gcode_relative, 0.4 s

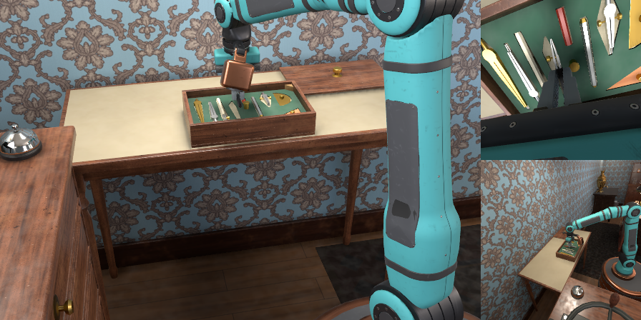R 708 23 85, 0 0 -100, -40 -92 1, 9. Camera -411 651 688, 74 -42 -53, -50 -87 -2

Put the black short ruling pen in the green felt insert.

G91 G1 X1.4 Y2.5 Z-14.4 A0.1 B-0.3 C1.3 S8.1
